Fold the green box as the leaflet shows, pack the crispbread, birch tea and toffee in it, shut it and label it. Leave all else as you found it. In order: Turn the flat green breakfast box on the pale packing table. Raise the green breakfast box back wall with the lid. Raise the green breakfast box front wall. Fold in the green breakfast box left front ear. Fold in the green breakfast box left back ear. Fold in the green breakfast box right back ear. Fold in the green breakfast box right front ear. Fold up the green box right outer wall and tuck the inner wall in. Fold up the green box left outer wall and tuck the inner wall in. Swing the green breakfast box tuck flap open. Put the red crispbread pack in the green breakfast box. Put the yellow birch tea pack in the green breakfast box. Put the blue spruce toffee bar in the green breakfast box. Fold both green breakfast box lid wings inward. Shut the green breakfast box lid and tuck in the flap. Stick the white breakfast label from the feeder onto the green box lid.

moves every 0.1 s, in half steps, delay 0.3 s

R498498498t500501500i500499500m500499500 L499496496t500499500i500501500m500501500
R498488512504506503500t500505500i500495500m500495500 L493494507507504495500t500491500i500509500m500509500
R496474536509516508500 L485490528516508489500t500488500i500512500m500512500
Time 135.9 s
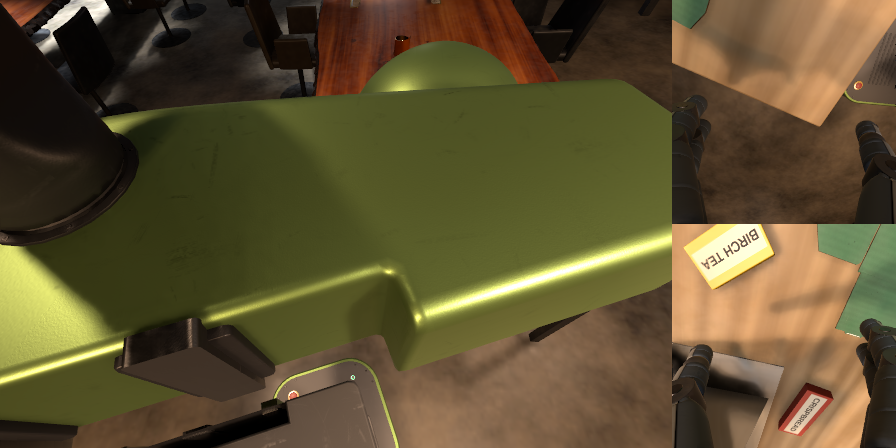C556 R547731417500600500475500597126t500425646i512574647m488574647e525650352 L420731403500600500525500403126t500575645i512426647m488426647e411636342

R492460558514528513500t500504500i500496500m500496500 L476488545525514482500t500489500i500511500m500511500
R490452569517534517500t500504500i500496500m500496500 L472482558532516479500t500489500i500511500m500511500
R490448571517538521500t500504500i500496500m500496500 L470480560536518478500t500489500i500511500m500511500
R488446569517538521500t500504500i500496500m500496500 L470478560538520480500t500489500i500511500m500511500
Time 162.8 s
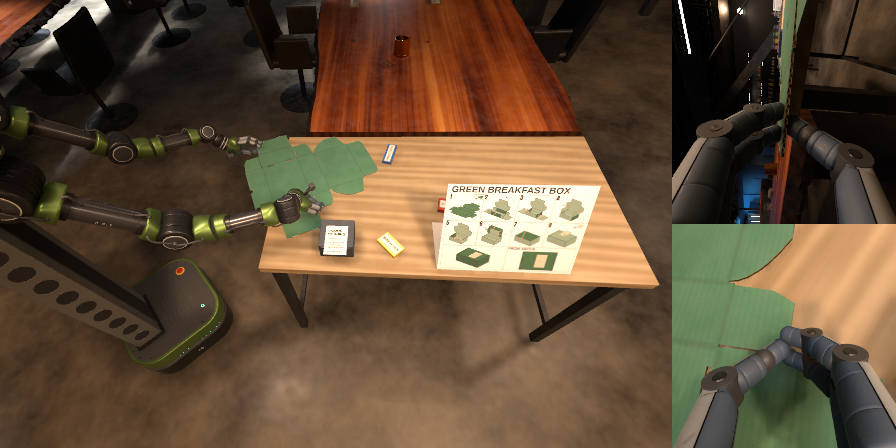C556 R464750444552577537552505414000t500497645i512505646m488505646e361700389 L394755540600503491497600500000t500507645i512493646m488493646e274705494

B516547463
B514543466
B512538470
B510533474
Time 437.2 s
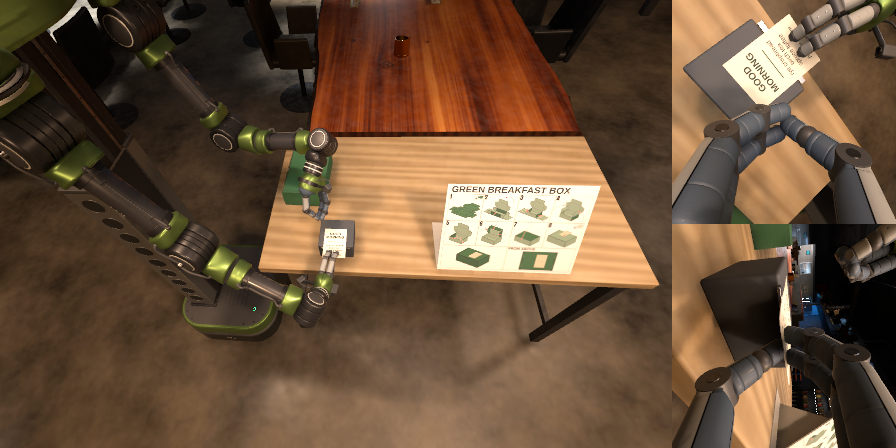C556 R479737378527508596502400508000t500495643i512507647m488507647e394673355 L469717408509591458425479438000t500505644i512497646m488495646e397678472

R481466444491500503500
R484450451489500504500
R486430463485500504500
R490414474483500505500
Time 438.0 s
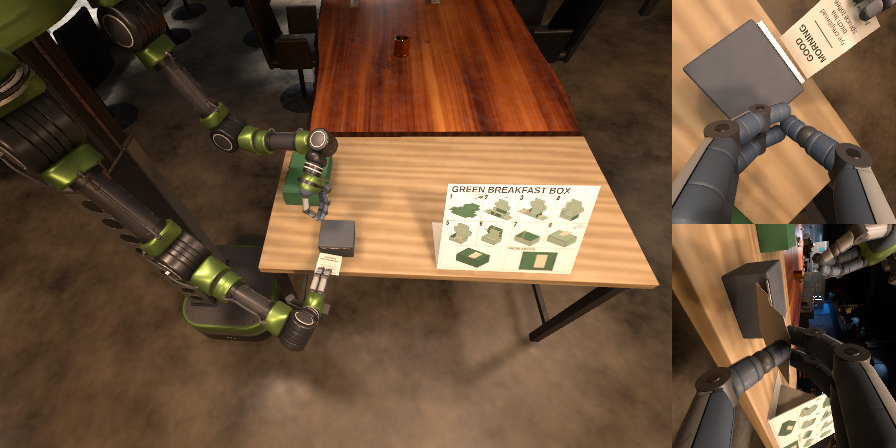C556 R473724360527519594505402519000t500497642i512508647m488506647e386676353 L469717407509591459425479438000t500505644i512497646m488495646e397678472

R498488502498500500500
hold
R498498502
hold
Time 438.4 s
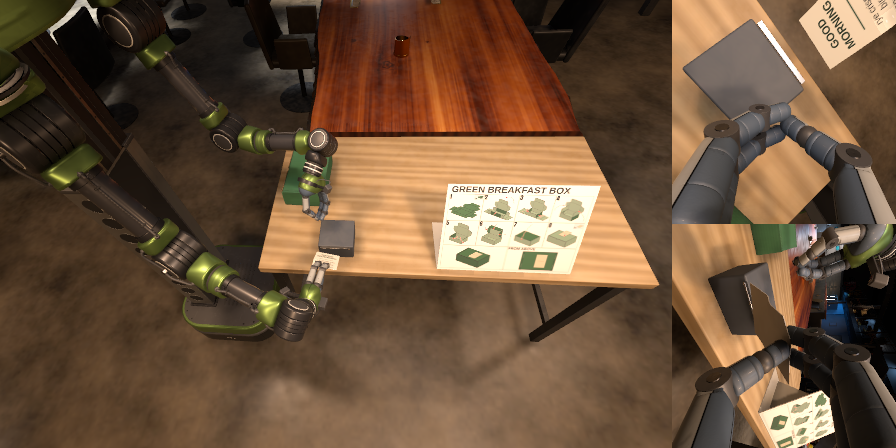C556 R473714359526526593507403525000t500497642i512507647m488506647e385677354 L469717407509591459425479438000t500505644i512497646m488495646e397678472

hold
R505480509495512505500
R511466518490524509500
R516454525486534512500
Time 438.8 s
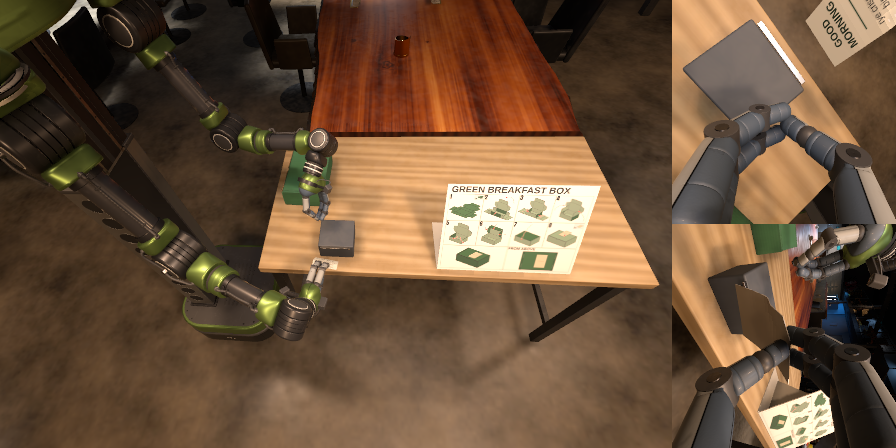C556 R473714359526526593507404525000t500497642i512507647m488506647e384677355 L469717407509591459425479438000t500505644i512497646m488495646e397678472

R517452529482536513500
R515454529480538513500
R513462529478538511500t500511495i500477486m500478487
R511468528477540506500
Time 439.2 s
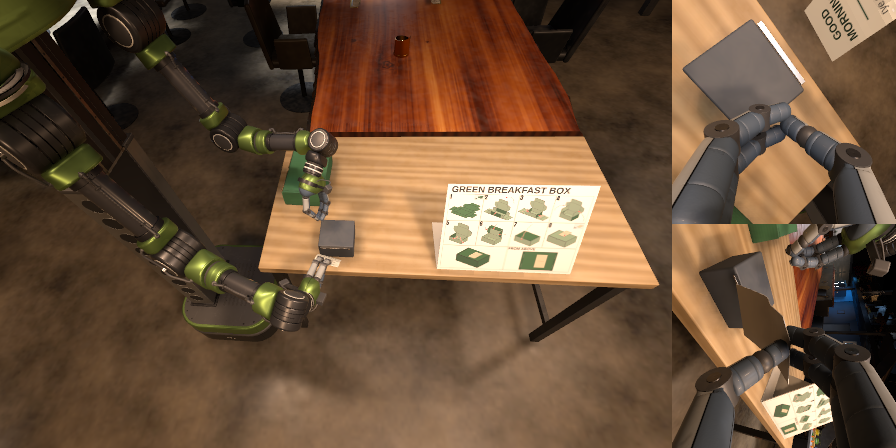C556 R475709361537533587516406529000t500497642i512507647m488506647e380680359 L469717407509591459425479438000t500505644i512497646m488495646e397678472

R510472528475540504500
R504476527475540504500
R500478526475540502500
R496482526477540502500
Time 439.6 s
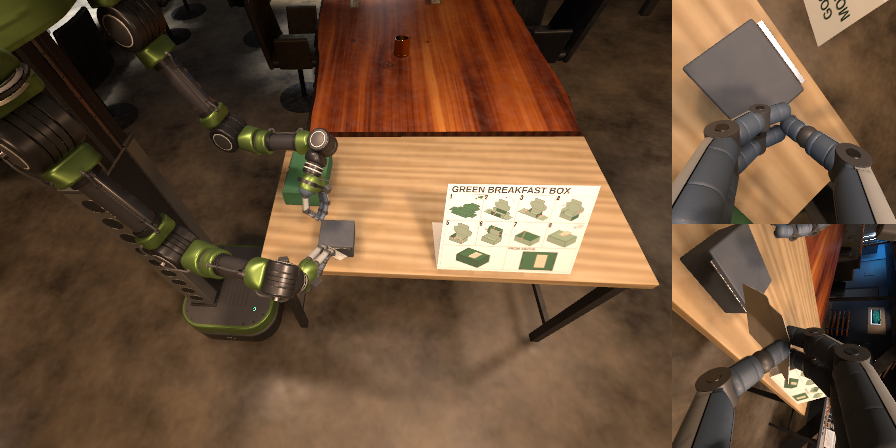C556 R478704365551545574527411536000t500496642i512507647m488506647e377682363 L469717407509591459425479438000t500505644i512497646m488495646e397678472

R491486527478540500500
R487488528480540499500
R481490529482542497500t500510496
R475492530484544497500
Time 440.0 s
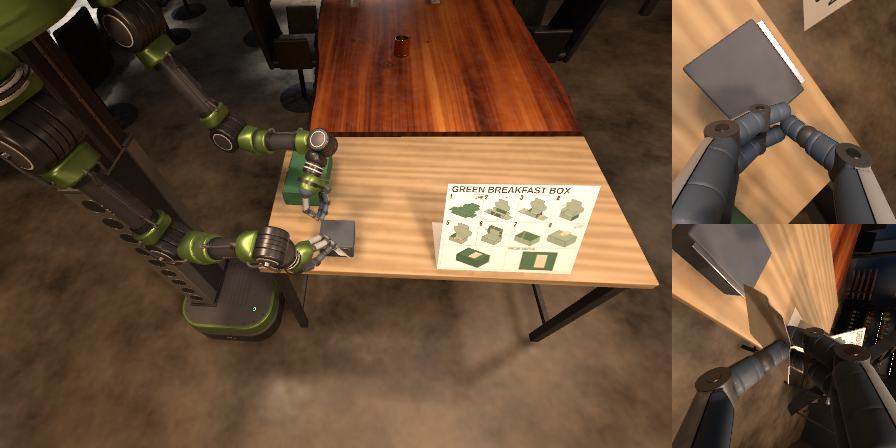C556 R479701368565555552538417541000t500496642i512507647m488506647e371684369 L469717407509591459425479438000t500505644i512497646m488495646e397678472

R469494529487544496500
R462498530490546496500
R458500534495546495500
R454504535497546491500
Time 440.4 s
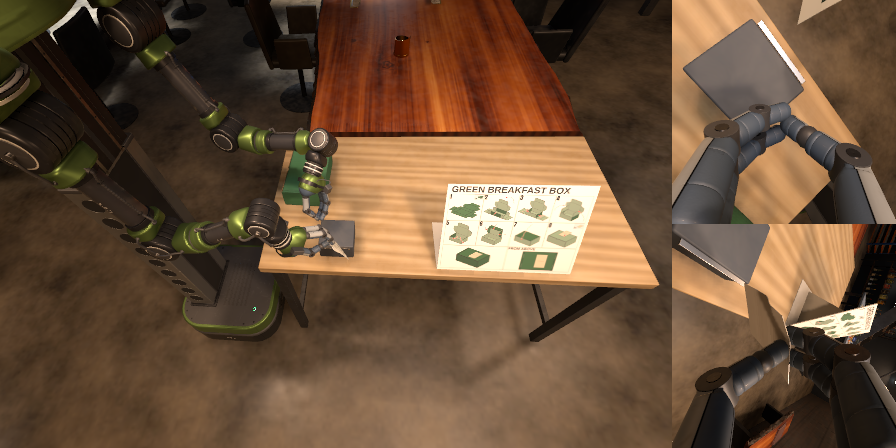C556 R476699373576560525549421538000t500496642i512507647m488506647e362686375 L469717408509591459425479438000t500505644i512497646m488495646e397678472

R453506539502546490500
R449510540504544488500
R448512542508544487500
R446516544511542484500t500509497i500476486
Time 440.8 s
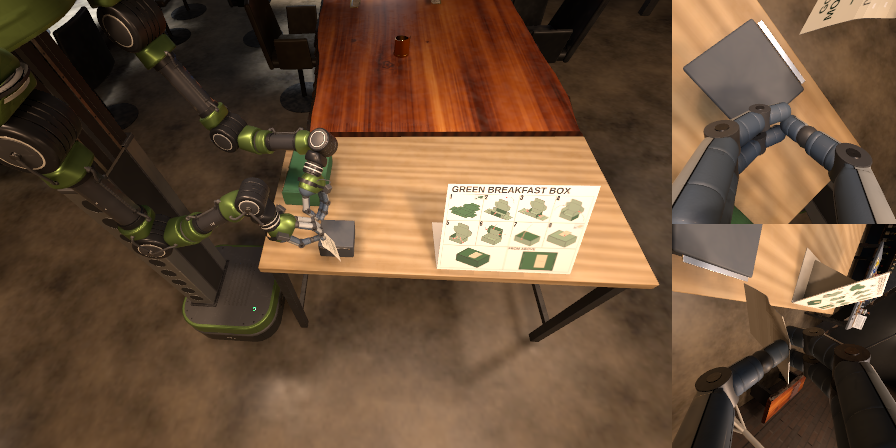C556 R470700378582557502555421527000t500496642i512507647m488506647e353687376 L469717408509591459425479438000t500505644i512497646m488495646e397678472

R446518546515540482500
R446518544517538481500
R449518540517534483500
R463512528512522488500
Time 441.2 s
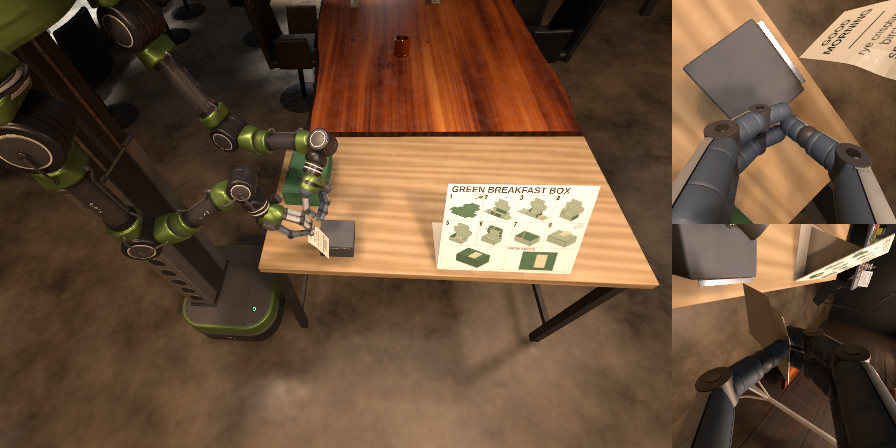C556 R461702385584551483553416509000t500496643i512507647m488506647e344687375 L469717408509591459425479438000t500505644i512497646m488495646e397678472

hold
R493500505502504498500
hold
Ri500476485m500477486
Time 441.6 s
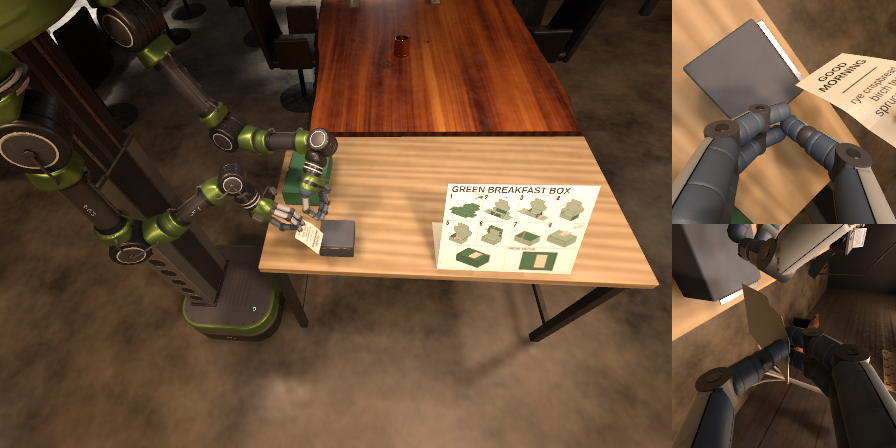C556 R454704390585545472545411493000t500496643i512507647m488506647e338687372 L469716408509591459425479438000t500505644i512497646m488495646e397678472

hold
B500502500
B499510500
B498521500
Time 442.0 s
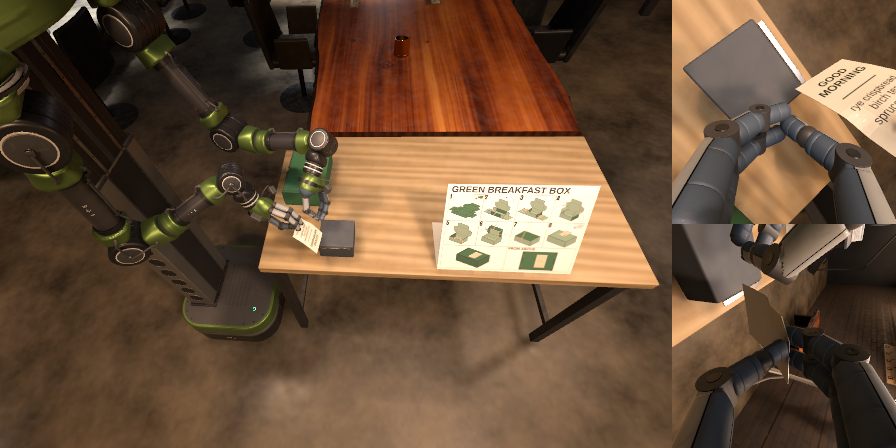C556 R454704391584545471545411492000t500496643i512507647m488506647e338687372 L469717408509591459425479438000t500505644i512497646m488495646e397678472

B497533500
B497543500
B496551500
B495558500
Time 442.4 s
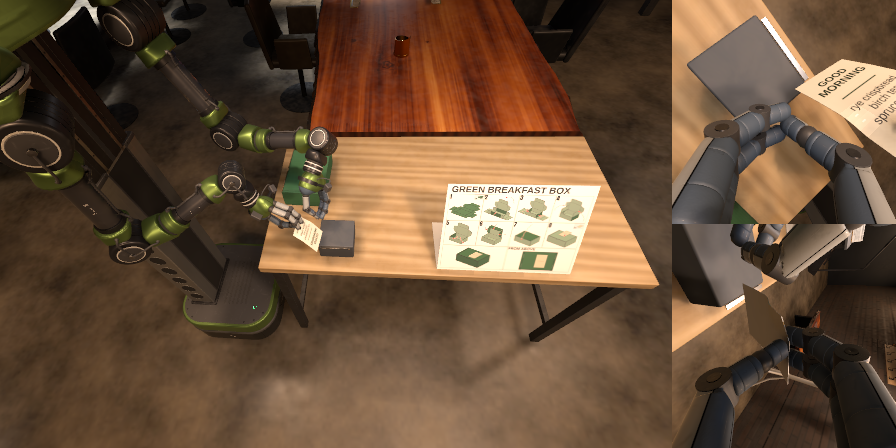C556 R454705393584545471545411492000t500496643i512507647m488506647e338687376 L469717410509591459425479437000t500505644i512497646m488495646e397678476

B495562501
B495565500
B495566500
B494566500
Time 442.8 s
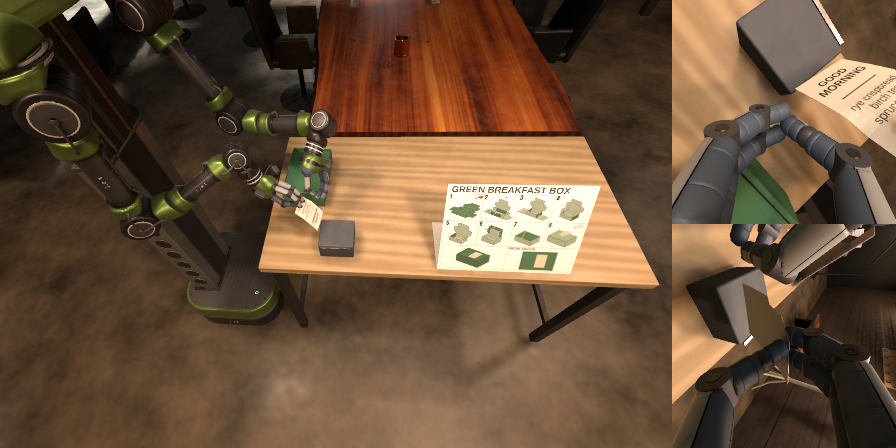C556 R454704419584545471545411492000t500496643i512507647m488506647e339687404 L470717436509591459425479437000t500505644i512497646m488495646e397678504

B495564501
B495559500
B496552500
B496544500
